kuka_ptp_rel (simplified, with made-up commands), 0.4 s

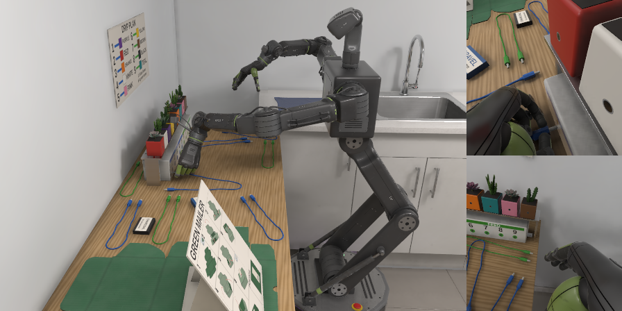R joints -3 99 14 127 -97 55 -111, 431 -300 198, 11 41 -91, 96 -27 0, 96, tips 15 -12 123, 21 106 124, 4 106 125, -13 107 122, -28 104 102. L joints 83 23 -97 60 55 -81 145, 675 228 9, 42 -18 -89, 0 -98 20, 1, tips 17 -36 106, 19 -58 109, 6 -45 63, -10 -43 56, -22 -42 51. Torso joints 433. Base. Camera 376 1712 764, 5 -91 -41, -100 -6 -1

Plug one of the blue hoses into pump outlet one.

R: PTP_REL {A1 -0.38, A2 0.33, A3 0.08, A4 -0.17, A5 0.10, A6 -0.38, A7 0.01}
L: PTP_REL {A1 -0.13, A2 -0.84, A3 0.20, A4 -1.70, A5 -0.06, A6 0.28, A7 -1.01}
L: GRIP(0.0)
